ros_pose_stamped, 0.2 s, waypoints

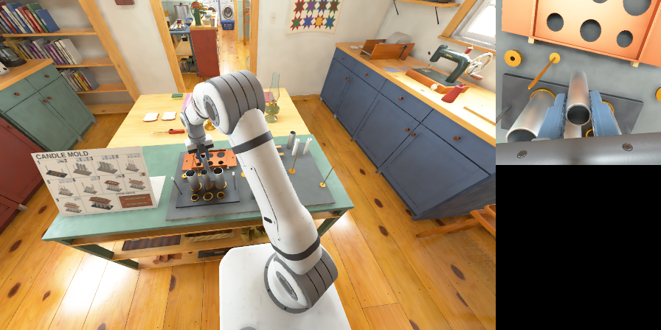R 572 283 154, 1 0 -100, 29 -96 0, 26. Base. Head -7 49. Camera 1 141 739, 65 -8 -75, -12 -99 0
pose: {position: {x: 0.5722, y: 0.2831, z: 0.1539}, orientation: {x: 0.989, y: 0.147, z: 0.004, w: 0.000}}
gripper: {position: 0.0264}
base: {forward: 0.0000, left: 0.0000, turn_left: 0.000}
head: {pan: -0.122, tilt: 0.855}

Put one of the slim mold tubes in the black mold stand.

pose: {position: {x: 0.5717, y: 0.2833, z: 0.2086}, orientation: {x: 0.989, y: 0.149, z: 0.002, w: 0.000}}
gripper: {position: 0.0157}
base: {forward: 0.0001, left: 0.0000, turn_left: 0.000}
head: {pan: -0.120, tilt: 0.855}
